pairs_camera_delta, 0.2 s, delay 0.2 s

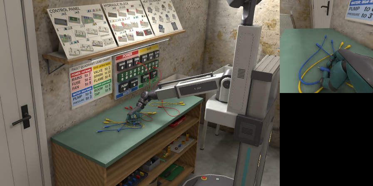R -46 229 2202, 8 99 -14, -99 6 -13, 4, tips 17 30 104, 18 63 104, 6 36 87, -8 32 78, -18 32 70. Base. Camera 1027, 2 -93 -37

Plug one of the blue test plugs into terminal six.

position x=+0 y=+2 z=+0 grip=-1 thumb thumb_x=-1 thumb_y=+2 thumb_z=+1 index index_x=-1 index_y=+2 index_z=+1 middle middle_x=+0 middle_y=+1 middle_z=+0 ring ring_x=+0 ring_y=+0 ring_z=+0 little little_x=+1 little_y=+1 little_z=-1 | base forward=+0 left=+0 turn_left=+0.0
